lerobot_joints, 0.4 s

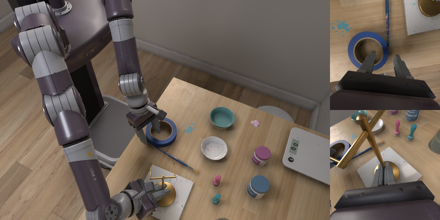R joints 38 78 30 17 -127 -75 -124, 566 -367 802, 37 69 -62, 88 -47 0, 7. L joints -51 46 52 34 -16 34 -136, 434 -213 801, 27 -9 -96, -33 -95 0, 53. Torso joints 697. Camera 698 -604 1610, -27 51 -82, 89 46 0
{"right_j1.pos": 38.1, "right_j2.pos": 77.8, "right_j3.pos": 30.3, "right_j4.pos": 17.5, "right_j5.pos": -126.8, "right_j6.pos": -75.5, "right_j7.pos": -124.4, "right_grip.pos": 7, "left_j1.pos": -50.7, "left_j2.pos": 46.3, "left_j3.pos": 52.2, "left_j4.pos": 33.8, "left_j5.pos": -15.8, "left_j6.pos": 34.1, "left_j7.pos": -136.3, "left_grip.pos": 56, "t1.pos": 697.1}

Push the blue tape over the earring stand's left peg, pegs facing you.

{"right_j1.pos": 38.1, "right_j2.pos": 77.7, "right_j3.pos": 30.4, "right_j4.pos": 17.5, "right_j5.pos": -126.8, "right_j6.pos": -75.3, "right_j7.pos": -124.5, "right_grip.pos": 0, "left_j1.pos": -50.4, "left_j2.pos": 49.8, "left_j3.pos": 50.9, "left_j4.pos": 32.1, "left_j5.pos": -16.1, "left_j6.pos": 33.2, "left_j7.pos": -136.3, "left_grip.pos": 56, "t1.pos": 697.0}
